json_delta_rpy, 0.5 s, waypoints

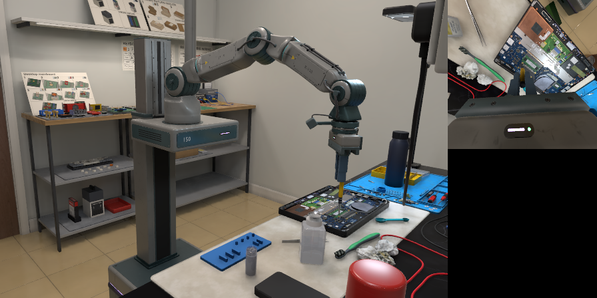R 746 3 134, 2 0 -100, -71 71 -1, 10. Base. Camera 1150 -848 409, -69 69 -23, 70 71 2

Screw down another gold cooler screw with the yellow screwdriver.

{"arm": {"position": {"x": 5.2, "y": -0.1, "z": 0.9}, "rotation": {"roll": -0.9, "pitch": 0.5, "yaw": 62.1}, "grip": 0.00}, "base": {"forward": 0.0, "left": 0.0, "turn_left": 0.1}}
